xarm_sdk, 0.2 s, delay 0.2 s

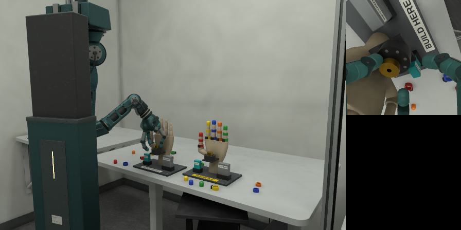R 289 -185 123, 24 2 -97, -20 98 -3, 61, tips 0 -41 153, 33 19 152, -33 19 153. Base. Camera -947 -744 459, 93 34 -14, 34 -94 0
arm.set_servo_cartesian([289.3, -184.9, 123.0, -178.4, 13.8, -168.0])
arm.set_gripper_position(353)
arm.move_thumb(0.0, -40.5, 152.6)
arm.move_index(33.0, 19.1, 152.4)
arm.move_middle(-33.2, 19.2, 152.7)
base.move(0.0, 0.0, 0.0)

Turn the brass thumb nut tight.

arm.set_servo_cartesian([270.1, -168.2, 122.5, -178.5, 13.7, -168.0])
arm.set_gripper_position(345)
arm.move_thumb(0.0, -37.8, 152.1)
arm.move_index(32.7, 19.1, 152.3)
arm.move_middle(-32.7, 19.1, 152.6)
